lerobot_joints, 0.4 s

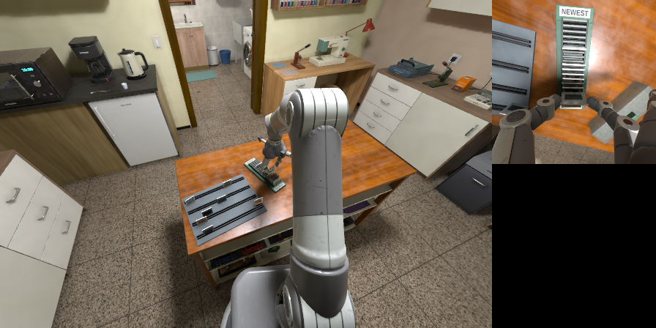R joints 1 38 -1 94 -18 54 41, 657 -30 120, 3 -5 -100, 57 -82 6, 45, tips 0 -35 176, 30 126 156, 0 34 179, -30 126 156. Torso joints 763. Camera 20 151 832, 68 -5 -73, -7 -100 0
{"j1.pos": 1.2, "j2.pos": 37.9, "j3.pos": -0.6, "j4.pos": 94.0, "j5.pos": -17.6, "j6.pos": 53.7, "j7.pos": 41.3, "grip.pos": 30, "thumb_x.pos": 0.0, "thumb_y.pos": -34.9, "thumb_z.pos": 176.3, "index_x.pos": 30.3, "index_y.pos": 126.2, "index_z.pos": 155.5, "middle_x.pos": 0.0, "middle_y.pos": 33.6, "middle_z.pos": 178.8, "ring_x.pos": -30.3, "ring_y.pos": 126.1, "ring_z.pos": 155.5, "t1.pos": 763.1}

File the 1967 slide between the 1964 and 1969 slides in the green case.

{"j1.pos": -4.0, "j2.pos": 37.6, "j3.pos": -4.1, "j4.pos": 98.5, "j5.pos": -19.7, "j6.pos": 45.5, "j7.pos": 49.8, "grip.pos": 20, "thumb_x.pos": 0.0, "thumb_y.pos": -28.9, "thumb_z.pos": 175.1, "index_x.pos": 30.3, "index_y.pos": 125.6, "index_z.pos": 156.0, "middle_x.pos": 0.0, "middle_y.pos": 22.7, "middle_z.pos": 176.2, "ring_x.pos": -30.3, "ring_y.pos": 125.6, "ring_z.pos": 156.0, "t1.pos": 763.0}
